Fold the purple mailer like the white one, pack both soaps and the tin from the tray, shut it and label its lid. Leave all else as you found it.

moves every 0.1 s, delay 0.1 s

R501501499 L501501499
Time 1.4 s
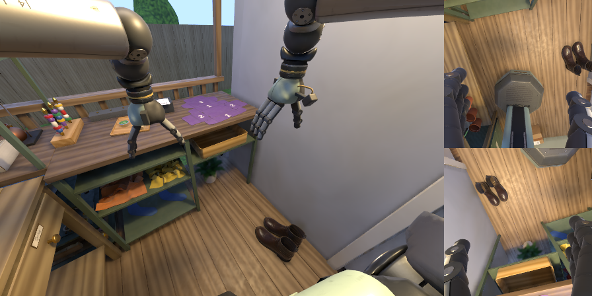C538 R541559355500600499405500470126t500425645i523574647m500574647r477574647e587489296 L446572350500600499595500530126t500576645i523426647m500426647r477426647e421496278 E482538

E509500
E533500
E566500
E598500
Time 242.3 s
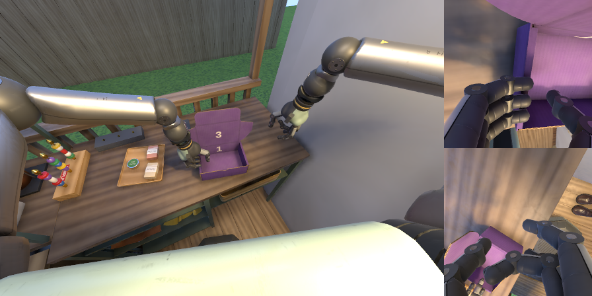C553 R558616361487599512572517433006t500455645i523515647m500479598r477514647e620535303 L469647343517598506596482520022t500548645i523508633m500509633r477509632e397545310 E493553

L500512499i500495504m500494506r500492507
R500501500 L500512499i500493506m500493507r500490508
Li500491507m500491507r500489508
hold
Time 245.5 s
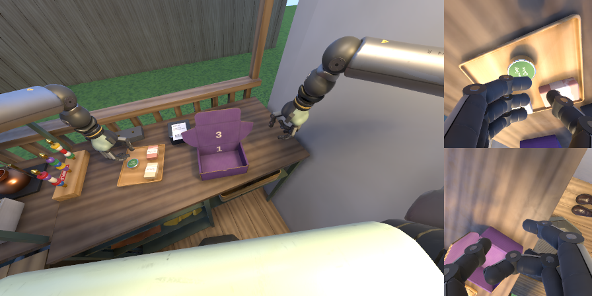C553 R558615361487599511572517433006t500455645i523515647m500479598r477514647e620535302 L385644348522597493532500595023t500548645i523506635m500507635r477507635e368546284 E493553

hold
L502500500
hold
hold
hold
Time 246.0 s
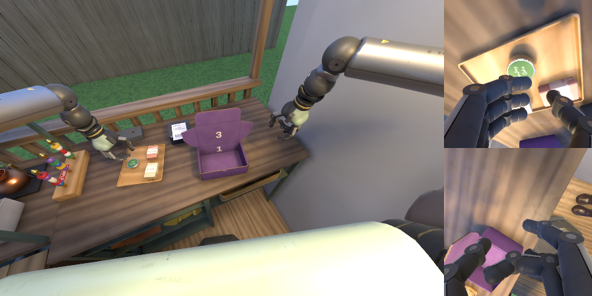C553 R558615361487599511572517433006t500455645i523515647m500479598r477514647e620535302 L386644349522597493532500595023t500548645i523506635m500507635r477507635e368546284 E493553

Lt500493500i500490506m500490506r500490506
Li500487507m500487507r500487507
Li500487507m500487507r500487507
Li500486506m500486506r500486506
Li500486505m500486505r500486505
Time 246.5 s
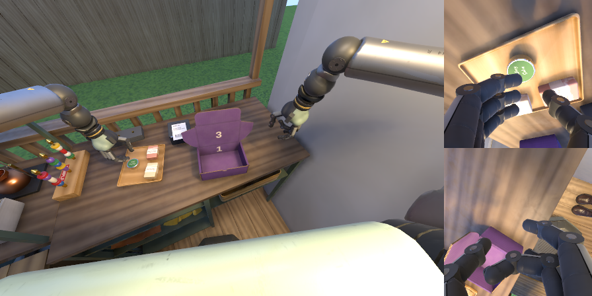C553 R558615361487599511572517433006t500455645i523515647m500479598r477514647e620535302 L386644349522597493532500595030t500542645i523494642m500495642r477494642e368546284 E493553

Li500486504m500486504r500486504
Li500487503m500487503r500487503
Li500488502m500488502r500488502
Li500489501m500489501r500489501
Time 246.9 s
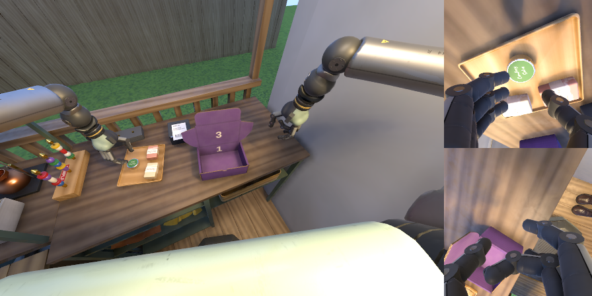C553 R558615361487599511572517433006t500455645i523515647m500479598r477514647e620535302 L386644349522597493532500595045t500541645i523478647m500479647r477479647e368546284 E493553

Li500489500m500489500r500489500
Li500489500m500489500r500490500
Li500489499m500489499r500489499
L501503499m500491499
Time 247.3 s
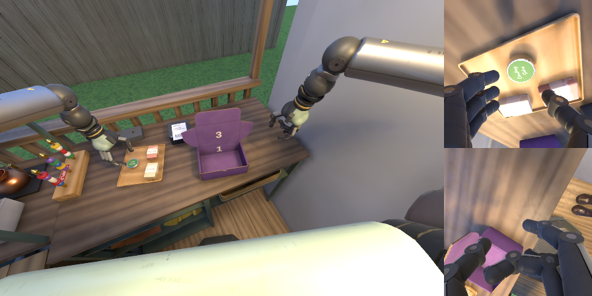C553 R558615361487599511572517433006t500455645i523515647m500479598r477514647e620535302 L386644349522597493532500595058t500541645i523465647m500466647r477466647e368546284 E493553

L502514500
L504525502r500497500
L503529502i500499500m500499500
L501526501
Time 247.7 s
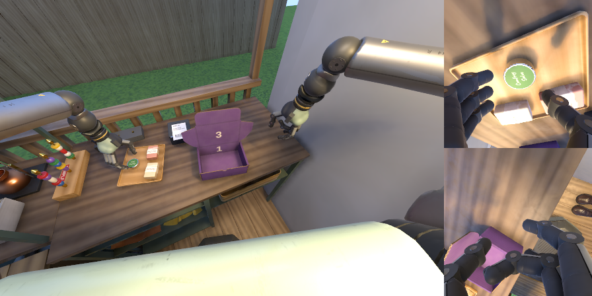C553 R558615361487599511572517433006t500455645i523515647m500479598r477514647e620535302 L387651349522597493532500595065t500541645i523460646m500459646r477460647e369549286 E493553

L501521499
L501515499500500501500
L500508499
hold
